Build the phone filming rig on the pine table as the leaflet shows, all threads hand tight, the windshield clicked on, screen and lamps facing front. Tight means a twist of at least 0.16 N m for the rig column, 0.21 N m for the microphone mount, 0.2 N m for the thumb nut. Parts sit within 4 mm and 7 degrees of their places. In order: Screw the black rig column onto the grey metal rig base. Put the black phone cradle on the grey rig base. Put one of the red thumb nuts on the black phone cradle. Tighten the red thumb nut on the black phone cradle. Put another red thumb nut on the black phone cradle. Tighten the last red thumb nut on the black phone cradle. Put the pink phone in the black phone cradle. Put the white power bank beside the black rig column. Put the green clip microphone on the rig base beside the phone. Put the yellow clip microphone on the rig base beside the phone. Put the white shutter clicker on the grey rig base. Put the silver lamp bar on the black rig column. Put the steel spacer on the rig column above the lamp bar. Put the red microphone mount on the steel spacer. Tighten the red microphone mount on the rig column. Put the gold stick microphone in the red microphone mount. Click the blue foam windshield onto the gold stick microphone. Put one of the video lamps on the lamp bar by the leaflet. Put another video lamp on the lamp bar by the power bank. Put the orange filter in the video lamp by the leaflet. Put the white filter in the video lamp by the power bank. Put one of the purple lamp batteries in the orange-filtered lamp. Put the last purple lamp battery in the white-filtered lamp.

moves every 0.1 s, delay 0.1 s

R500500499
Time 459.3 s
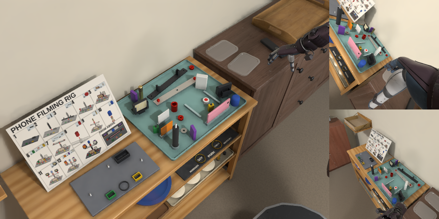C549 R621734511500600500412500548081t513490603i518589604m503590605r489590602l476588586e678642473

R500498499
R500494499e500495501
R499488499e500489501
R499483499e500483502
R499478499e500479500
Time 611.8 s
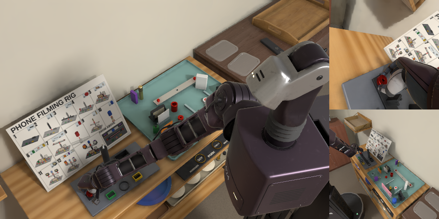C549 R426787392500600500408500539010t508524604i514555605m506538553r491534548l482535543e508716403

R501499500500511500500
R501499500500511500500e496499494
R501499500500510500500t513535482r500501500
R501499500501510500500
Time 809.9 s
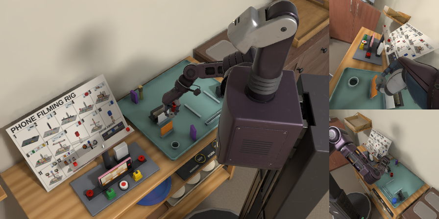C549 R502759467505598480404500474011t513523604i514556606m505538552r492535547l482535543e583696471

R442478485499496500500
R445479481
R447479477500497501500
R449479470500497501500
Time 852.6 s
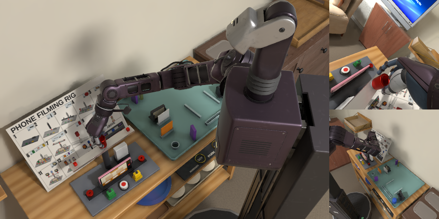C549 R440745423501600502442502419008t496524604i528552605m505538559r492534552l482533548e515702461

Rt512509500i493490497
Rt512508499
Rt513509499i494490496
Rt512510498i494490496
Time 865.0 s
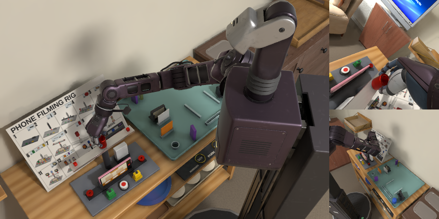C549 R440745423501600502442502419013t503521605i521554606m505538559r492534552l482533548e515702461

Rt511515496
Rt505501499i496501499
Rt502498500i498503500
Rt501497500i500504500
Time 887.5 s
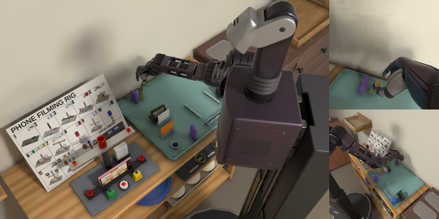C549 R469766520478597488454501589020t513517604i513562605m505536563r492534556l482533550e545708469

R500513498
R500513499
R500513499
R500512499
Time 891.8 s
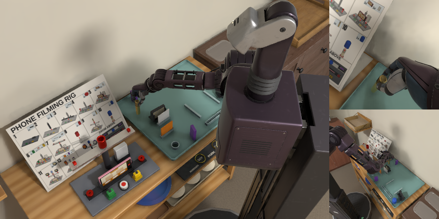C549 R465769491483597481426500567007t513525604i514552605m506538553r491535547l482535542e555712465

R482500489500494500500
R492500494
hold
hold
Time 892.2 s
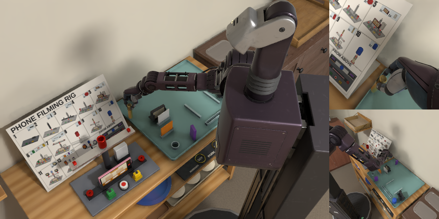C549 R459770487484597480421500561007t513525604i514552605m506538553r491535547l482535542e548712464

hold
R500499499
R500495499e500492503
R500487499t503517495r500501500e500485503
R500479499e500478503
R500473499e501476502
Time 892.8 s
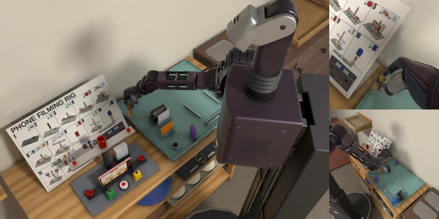C549 R459768487484597480421500561007t513525604i514552605m506538553r491536547l482535542e548709465

R500471499e501475502
R500472499e501476501
R500475499e500476501
R501477499e500477501
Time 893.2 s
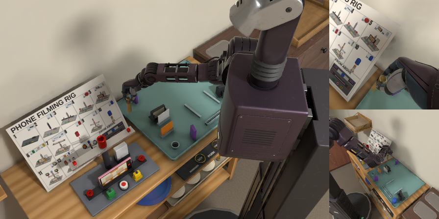C549 R459757487484597480421500561007t514525604i514552605m506538553r491536547l482535542e548700466

R500478499e500477500
R500478499e499477500
R500482499e498478499
R500489499e498485499
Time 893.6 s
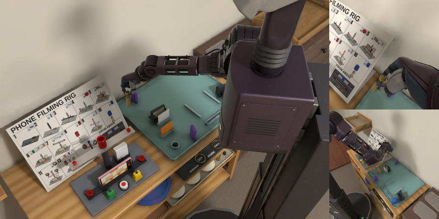C549 R459748487484597480421500561007t514525604i514552605m506538553r491536547l482535542e548691466

Re499493499
hold
hold
R496492486500494500500
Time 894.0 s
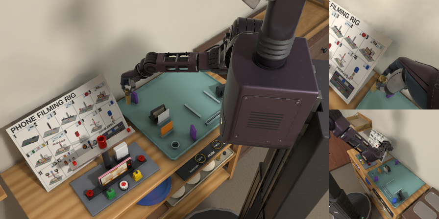C549 R459746487484597480421500561007t514525604i514552605m506538553r491536547l482535542e548687465

R492485471500489500500
R487479459500485500500
R485477454500483500500
R484476452500482500500
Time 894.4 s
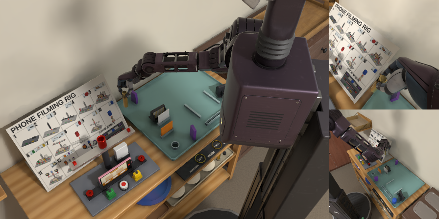C549 R456741478487597478414500552007t514525604i514552605m506538553r491536547l482535542e548687466

R485477452500482500500
R485476452499482500500
R485476452499481500500
R485477452499482499500
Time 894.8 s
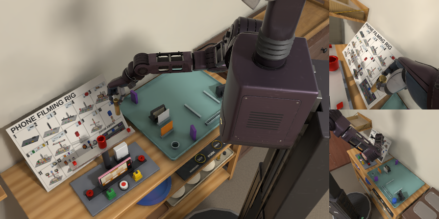C549 R450732459492597476404500529007t514525604i514552605m506538553r491536547l482535542e543686466

R485477452500482500500
R485478452500482500500
R485479452500482500500
R485482453499483500500
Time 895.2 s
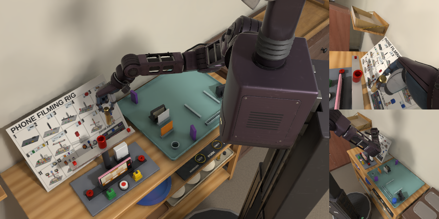C549 R445724440499597475400500505007t514525604i514552605m506538553r491536547l482535542e534685464

R487488458499485500500
R491500472500490500500
R497510487500495500500
R500510497
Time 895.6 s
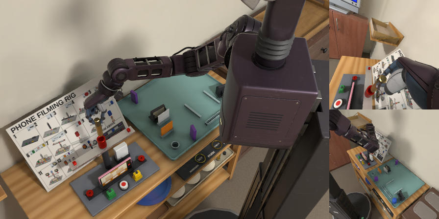C549 R440720425505597475401501485007t514525604i514552605m506538553r491536547l482535542e524685460

hold
hold
hold
hold
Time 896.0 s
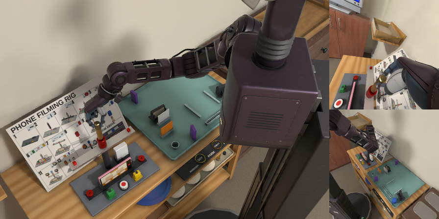C549 R440722424505597474401501483007t514525604i514552605m506538553r491536547l482535542e524686459

hold
Rt501517494i502485495
R501500499
hold
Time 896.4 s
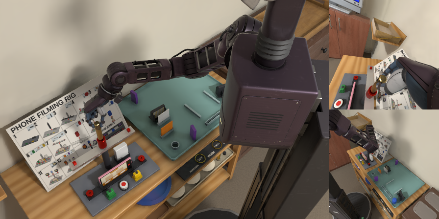C549 R440722424505597474401501484007t514526604i514552605m506538553r491536547l482535542e524686459

hold
R501499499
hold
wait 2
R501500498501500501500
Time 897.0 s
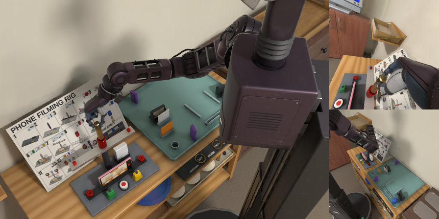C549 R440722424505597474401501484007t514526604i514553605m506538553r491536547l482535542e524686459

R501502498
R501504498501500501500
R501505499
R501505499
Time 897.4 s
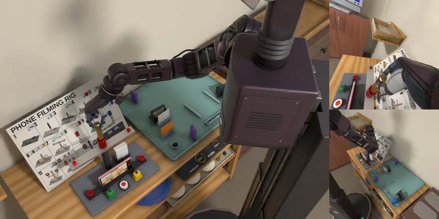C549 R440723424504597475401500484007t514526604i514553605m506538553r491536547l482535542e525686458

R501505499
R500506499
R500506499
R501505499
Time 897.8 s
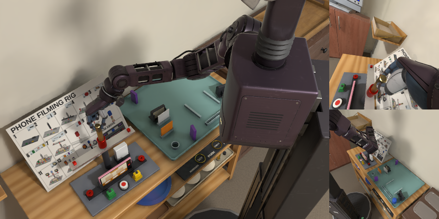C549 R440726424504597475401500484007t514526604i514553605m506538553r491536547l482535542e525687458

R501505499
R501505499
R500505499
R500505499
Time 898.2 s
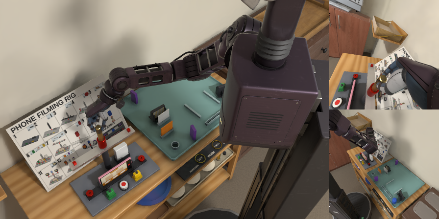C549 R440728424504597475401500484007t514526604i514553605m506538553r491536547l482535542e526687457

R500505498
R501505498
R501504499
Rt501515495i502483494
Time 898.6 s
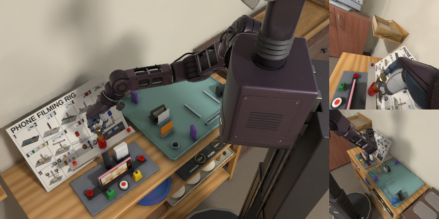C549 R440730424504597475401500484007t514526604i514553605m506538553r491536547l482535542e526688457

hold
hold
Rt501512496i502487496
Rt501504499i501496499
Rt500499500i500501500
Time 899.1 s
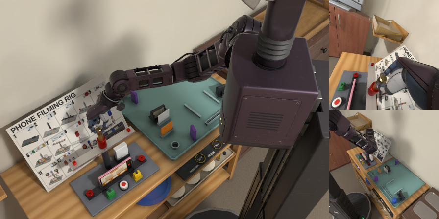C549 R440731424504597475401499484008t513525604i513553605m506538553r491536547l482535542e526688457

Rt500497500i500503500
Rt500495500i500505500
Rt500492500i500508500m500499504r500498502l500499503
Rt500494500i500506500m500500505r500499503
Ri500503500m500500506r500498506l501498505
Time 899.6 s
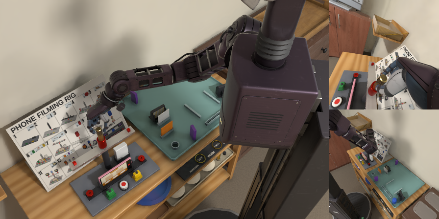C549 R440731424504597475401500484017t513519604i513560605m506537555r491535548l481535544e526688457

Rt499499500m500500505l500499502
R500494499m500499504r500500503l501498503
R500488499m500499503r500500502
R500479499r500500502l501499502
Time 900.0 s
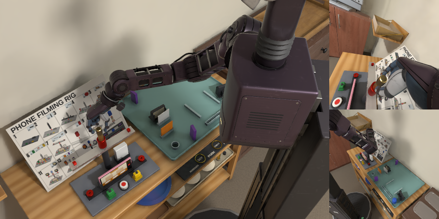C549 R440730424504597475401500484020t513517604i513562605m506537561r491534553l482533548e526688457

R501475499
R501480499
Rl500501501
hold
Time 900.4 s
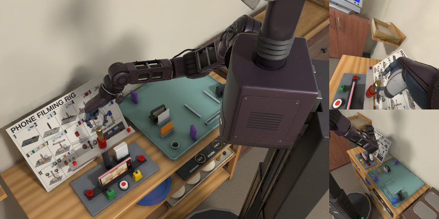C549 R440722424503597476401499484019t512517604i513562605m506536562r491534555l482532549e525686459

hold
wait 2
B499498497
B497492489
B495484477
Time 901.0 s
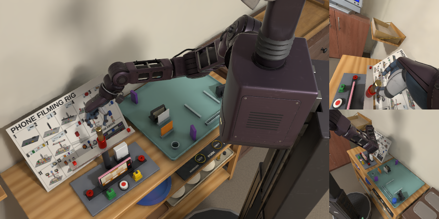C549 R441722425504597476401500484019t512517604i513562605m506536562r491534555l482533550e525686459

B492475464
B488467452
B485461442
B483455433
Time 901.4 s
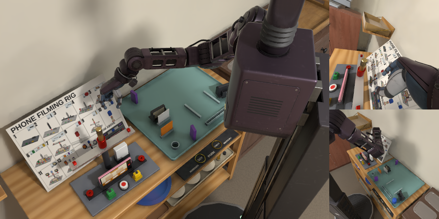C549 R453722449501597475400500496019t512517604i513562605m506536562r491534555l482533550e539686472

B481451427
B480449424
B479447422
B479446420
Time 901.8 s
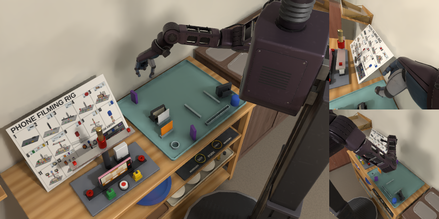C549 R483722491495597476401500517019t512517604i513562605m506536562r491534555l482533550e570686493

B480449424
B480451427
B483456435
B485462442
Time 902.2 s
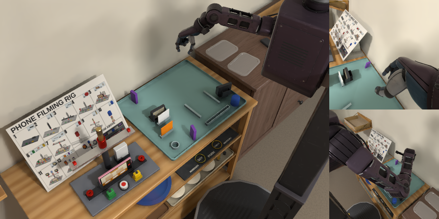C549 R523722526490597477408500538019t512517604i513562605m506536562r491534555l482533550e609686509

B488468452
B491475463
B495484476
B498492489
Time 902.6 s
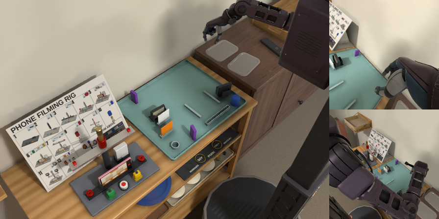C549 R550722541487597479413499550019t512517604i513562605m506536562r491534555l482533550e635686514

hold
hold
hold
hold
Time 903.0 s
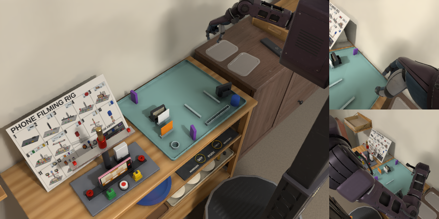C549 R551722542487597479414500551019t512517604i513562605m506536562r491534555l482533550e639686514

hold
hold
hold
hold
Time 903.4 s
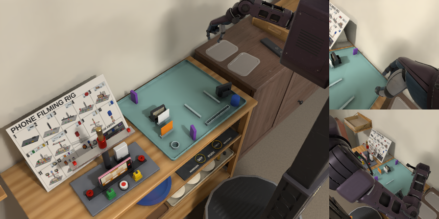C549 R552722542487597479414499551019t512517604i513562605m506536562r491534555l482533550e639686514

R508511489502498499500t500490500i500510500
R518523480504497498500
R525533472505495498500
R528536469505495498500
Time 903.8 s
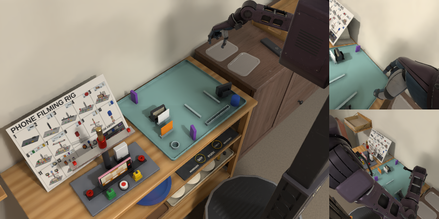C549 R556728538489598482413499549032t512509604i513570605m506536562r491534555l482533550e643687512

R528539467505495497500
R528540467506495497500
R526541468506494497500
R526542469506494497500
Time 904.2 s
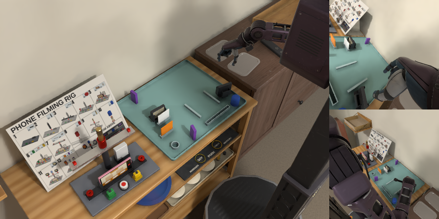C549 R568743525494599489409499542034t512507604i513572605m506536562r491534555l482533550e654691503

R525544471505494497500
R524545472506495497500
R520546477506495497500
R515545481505495497500
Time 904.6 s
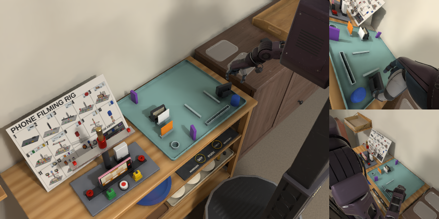C549 R578761515498600496406500535034t512507604i513572605m506536562r491534555l482533550e660693494

R508537489
R502527495502498499500
R500515499
R499506500
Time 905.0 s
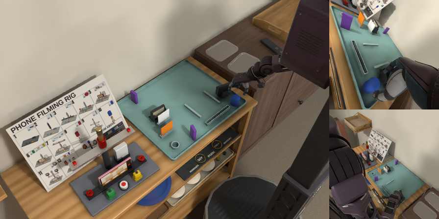C549 R581774511500600500405500530034t512507604i513572605m506536562r491534555l482533550e658696489

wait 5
R499500500
hold
hold
hold
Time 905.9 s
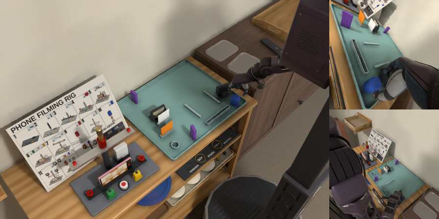C549 R581775511500600500405500530034t512507604i513572605m506536562r491534555l482533550e657696489

R499506499
R500511499499501500500
R500515499
R499515500500500501500
R499516500
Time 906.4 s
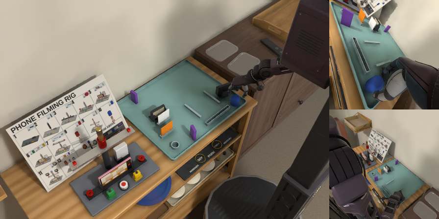C549 R581779511500600499405501531034t512507604i513572605m506536562r491534555l482533550e655697489

R499515500
R500512500
R499507500
hold
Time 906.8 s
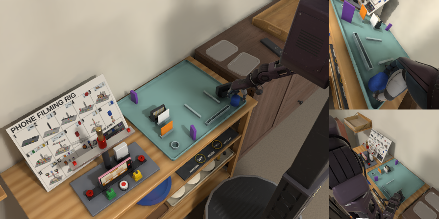C549 R581785511499600500405499531034t512507604i513572605m506536562r491534555l482533550e652698489

R499501499
hold
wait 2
Rt500507500i500495500
hold
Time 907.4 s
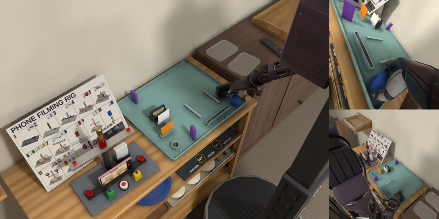C549 R581786511499600500405499531034t512507604i513572605m506536562r491534555l482533550e651698489

Ri500495500
Rt500504500i500495500
Rt500503500i500495500
Rt500503500i500495500
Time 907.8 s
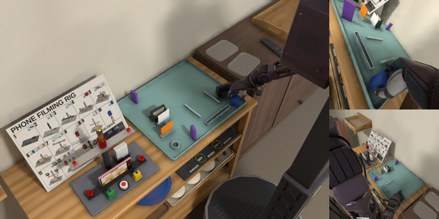C549 R581786511499600500405499531024t513514604i513565605m506536562r491534555l482533550e651698489

Rt500502500i500497500
Rt501509499i501491499m500500499r500500499l500500499
Rt501516497i502485497m500500497r500500497l500500498
Rt501518496i502483496l501500498
R500495500t501519496i502482496m500500497l501500498
